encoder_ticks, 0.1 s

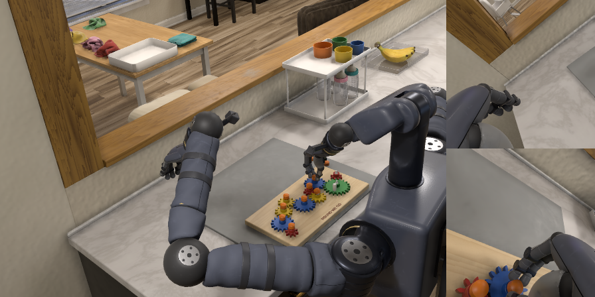R joints 93 78 -101 134 -132 78 -95, 449 -325 67, 0 0 -100, 92 -38 0, 11, tips 15 33 124, 24 58 125, 6 60 125, -10 43 56, -22 42 51. L joints 104 42 -68 103 77 -95 51, 540 159 320, 0 0 -100, -99 13 0, 96, tips 15 12 123, 21 -106 124, 4 -106 125, -13 -107 122, -28 -104 102. Torso joints 717. Base. Camera -274 998 1109, 55 -66 -52, -80 -59 -10
3110,2936,894,3570,543,2931,963,11,15,33,124,24,58,125,6,60,125,-10,43,56,-22,42,51,3231,2530,1274,3224,2929,962,2625,96,15,12,123,21,-106,124,4,-106,125,-13,-107,122,-28,-104,102,717,0,0,2048

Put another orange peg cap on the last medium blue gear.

3110,2936,895,3570,544,2932,962,13,15,31,125,24,60,125,6,61,125,-11,43,56,-21,42,51,3231,2529,1274,3223,2929,961,2625,96,15,12,123,21,-106,124,4,-106,125,-13,-107,122,-28,-104,102,717,0,0,2048
